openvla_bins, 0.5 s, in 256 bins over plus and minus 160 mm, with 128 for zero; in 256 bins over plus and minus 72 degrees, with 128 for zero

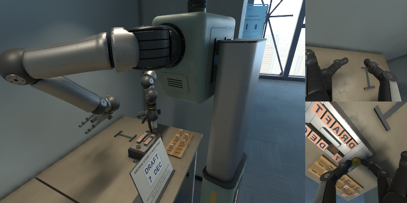R -1 180 1057, 3 93 37, -43 -32 84, 22, tips 0 -20 146, 23 103 129, 0 19 148, -23 103 129. L -303 83 933, -51 31 80, 55 -60 58, 39, tips 0 29 145, 23 -101 131, 0 -27 147, -23 -103 129. Base. Camera 1423, -3 -93 -37

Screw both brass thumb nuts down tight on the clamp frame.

128 128 128 128 128 128 0 128 150 115 128 120 135 128 96 105 128 120 135 128 128 128 128 128 128 78 128 128 128 128 128 128 128 128 128 128 128 128 128 128 128
